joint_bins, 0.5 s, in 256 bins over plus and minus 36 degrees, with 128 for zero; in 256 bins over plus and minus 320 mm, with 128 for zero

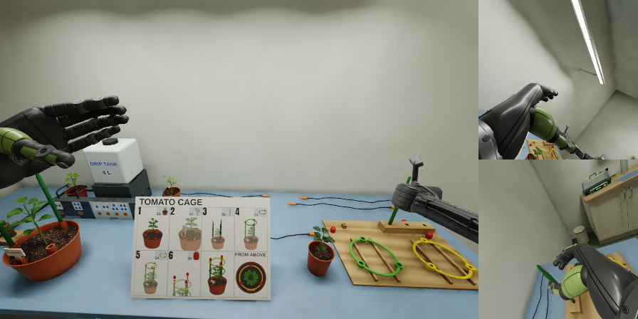R joints 70 83 -81 73 18 -63 167, 472 -790 1062, 75 -51 -42, -57 -82 -1, 32, tips 15 23 125, 23 70 125, 6 71 125, -10 40 67, -21 39 60. L joints 53 16 2 116 92 -66 66, 400 74 1380, -33 -94 7, -90 29 -34, 96, tips 15 12 123, 21 -106 124, 4 -106 125, -13 -107 122, -28 -104 102. Torso joints 447. Base. Head -18 25. Camera 110 -31 1449, 86 -28 -43, -31 -95 0

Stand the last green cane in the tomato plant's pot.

127 122 128 118 128 133 127 85 128 128 128 128 128 128 128 128 128 128 128 128 128 128 128 128 128 128 128 128 128 128 255 128 128 128 128 128 128 128 128 128 128 128 128 128 128 128 128 128 128 128 128 128
